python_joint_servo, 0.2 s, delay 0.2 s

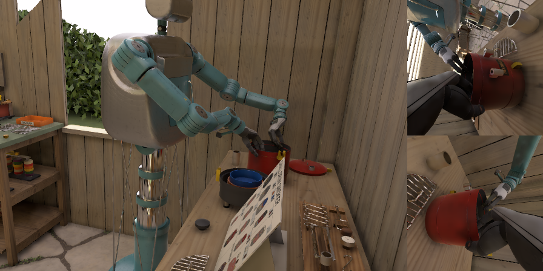R joints 50 -5 -89 79 1 -58 20, 436 163 945, 56 -15 -82, 35 93 7, 13, tips 15 33 124, 21 60 126, 4 61 125. L joints 43 40 -32 47 104 -83 -145, 513 335 943, 49 -31 -81, 45 89 -7, 10, tips 15 -34 124, 22 -58 125, 4 -60 126. Torso joints 440. Base. Camera 663 -1216 1401, -32 91 -27, 94 35 6
right.servo_j([0.880, -0.090, -1.557, 1.379, 0.016, -1.010, 0.357])
right.gripper.move(0.013)
right.move_thumb(0.015, 0.033, 0.124)
right.move_index(0.021, 0.060, 0.126)
right.move_middle(0.004, 0.061, 0.125)
left.servo_j([0.757, 0.700, -0.567, 0.817, 1.814, -1.452, -2.527])
left.gripper.move(0.010)
left.move_thumb(0.015, -0.034, 0.124)
left.move_index(0.022, -0.058, 0.125)
left.move_middle(0.004, -0.060, 0.126)
torso.move(0.440)
base.move(0.000, 0.000, 0.000)

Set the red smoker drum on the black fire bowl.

right.servo_j([0.880, -0.090, -1.557, 1.380, 0.016, -1.011, 0.356])
right.gripper.move(0.000)
right.move_thumb(0.015, 0.039, 0.124)
right.move_index(0.021, 0.051, 0.126)
right.move_middle(0.004, 0.053, 0.125)
left.servo_j([0.756, 0.701, -0.567, 0.818, 1.813, -1.451, -2.526])
left.gripper.move(0.002)
left.move_thumb(0.015, -0.039, 0.124)
left.move_index(0.021, -0.055, 0.125)
left.move_middle(0.004, -0.054, 0.125)
